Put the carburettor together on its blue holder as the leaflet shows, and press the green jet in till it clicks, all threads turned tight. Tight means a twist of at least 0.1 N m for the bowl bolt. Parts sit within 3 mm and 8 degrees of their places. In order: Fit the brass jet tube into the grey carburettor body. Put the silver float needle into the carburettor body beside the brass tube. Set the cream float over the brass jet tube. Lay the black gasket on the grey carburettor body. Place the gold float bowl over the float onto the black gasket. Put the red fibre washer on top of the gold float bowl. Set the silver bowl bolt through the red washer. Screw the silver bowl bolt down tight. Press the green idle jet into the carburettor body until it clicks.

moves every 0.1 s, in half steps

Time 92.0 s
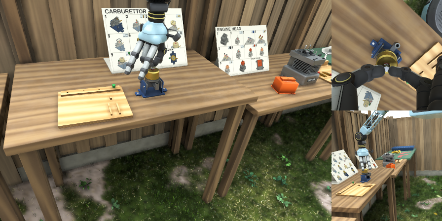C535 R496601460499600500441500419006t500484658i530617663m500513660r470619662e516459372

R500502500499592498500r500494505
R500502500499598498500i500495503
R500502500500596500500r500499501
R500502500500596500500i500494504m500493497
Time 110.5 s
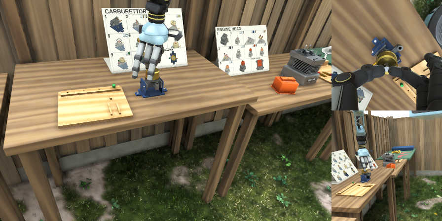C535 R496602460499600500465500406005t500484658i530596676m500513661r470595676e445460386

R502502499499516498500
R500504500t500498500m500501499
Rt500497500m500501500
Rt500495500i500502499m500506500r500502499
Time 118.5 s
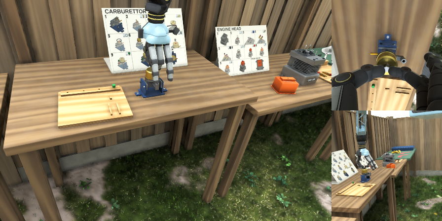C535 R496602460500600500545500410006t500484658i530595676m500513660r470594676e455453386

R500502500500524500500
R498502501500514500500
hold
hold
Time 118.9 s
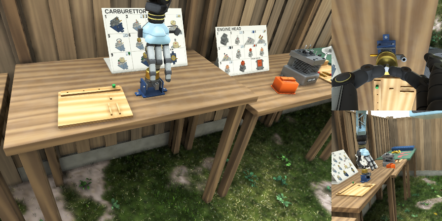C535 R496602460500600500534500406006t500484658i530595676m500514661r470595676e454453386

Rt500510494m500482490
Rt500503498m500494497
Rt500499500m500500501
Rm500501500
Rt500498500m500501500
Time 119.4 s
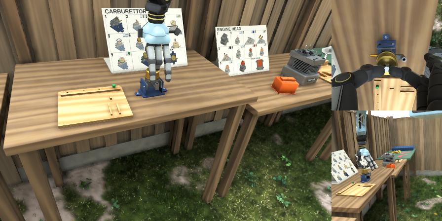C535 R496602461500600500534500406008t500483658i530595676m500515661r470595676e454453386

Rm500502500
Rt500496500m500504500
Rt500495500i500511494m500506500r500511494
Rt500497500i500517491r500517491
Ri500519489m500502500r500517490
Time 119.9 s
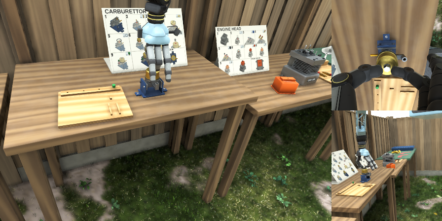C535 R495602461500600500534500406017t500479658i530605672m500520661r470604672e454453386

Ri500515490m500499500r500515490
Rr500513491
Ri500505495r500510493
Ri500505496r500506495
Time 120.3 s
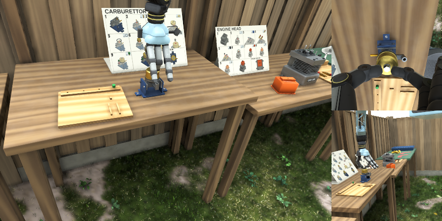C535 R496602461500600500534500406017t500479658i530618663m500519661r470622659e454453386

Ri500505496
R500498500r500502498
R500488500i500505496r500504497
R497482499500498500500
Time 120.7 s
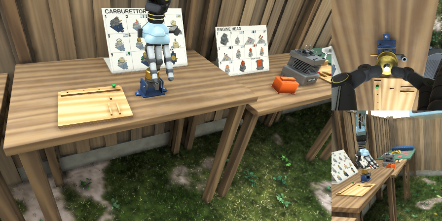C535 R496601461500600500534500406017t500479658i530623659m500519661r470623659e454453386

R484482497500494500500r500502498
R466494496500488500500i500502498
R444510493500478500500
R426528490500470500500
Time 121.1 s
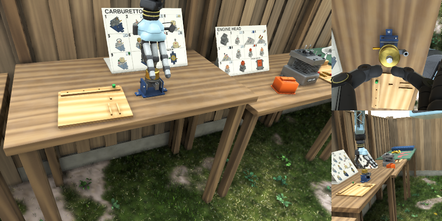C535 R491599460500600500540500408017t500479658i530623659m500519661r470625657e451450386

R412542488500466500500
R406548488500464500500
R402550490500462500500
R406548488500464500500
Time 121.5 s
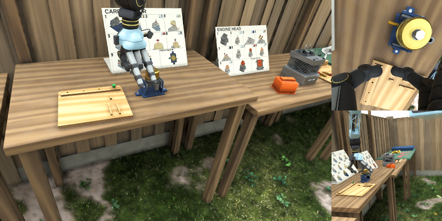C535 R471609458500600500564500423017t500479658i530623659m500519661r470625657e442453386

R419544490500468500500
R437540492500476500500
R460532496500484500500
R480526497
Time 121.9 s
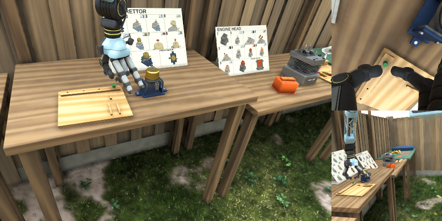C535 R457618456500600500577499436017t500479658i530623659m500519661r470625657e436458385

R495514498
R500504500
hold
hold
